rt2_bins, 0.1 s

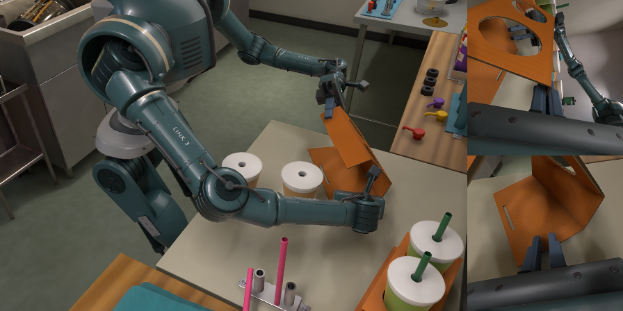R 544 -75 798, -3 83 -56, 100 4 0, 13. L 451 102 910, 1 -99 -16, -39 -15 91, 2. Base. Camera 446 -858 1531, -21 75 -63, 96 26 0

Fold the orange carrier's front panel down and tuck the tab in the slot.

0 128 128 128 128 128 128 224 126 127 121 137 105 128 246 128 128 128
